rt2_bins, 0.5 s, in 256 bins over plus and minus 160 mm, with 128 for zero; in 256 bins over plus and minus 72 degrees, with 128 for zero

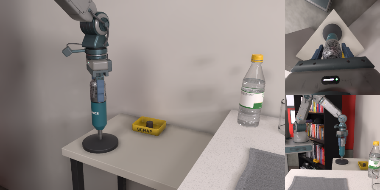R 398 -356 981, 0 0 -100, 87 50 0, 61. Camera -397 -623 1260, 94 14 -32, 15 -99 1

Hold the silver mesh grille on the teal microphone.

0 128 128 128 128 128 128 142
